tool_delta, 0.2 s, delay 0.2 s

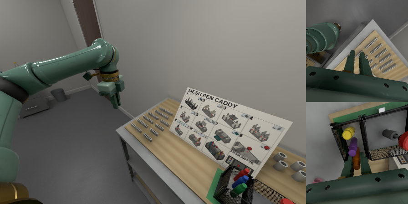R 459 421 31, 0 100 0, -72 0 69, 16. L -163 267 376, 0 100 0, 22 0 98, 13. Base. Camera 546, 0 56 83, 100 0 0

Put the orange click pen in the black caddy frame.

R500500502500500500511 L500500500 B500500500
